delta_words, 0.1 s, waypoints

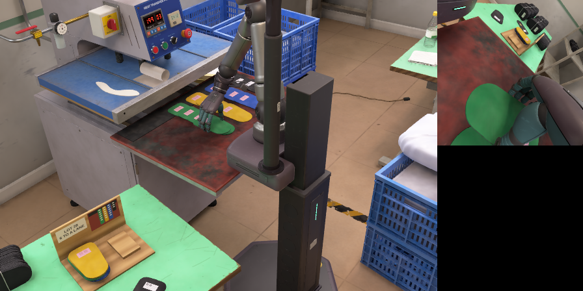R -74 1092 1691, -7 100 3, -59 -2 -81, 88, tips 15 -12 123, 21 91 125, 4 92 125, -12 90 121, -27 83 111. Base. Camera 1296, -3 58 82, 100 5 0

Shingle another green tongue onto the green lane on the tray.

R right 60 down 14 away 23 cw 1 tipright 1 close 15t500507502i500495500m500497500r500500500l499504499 B500500500
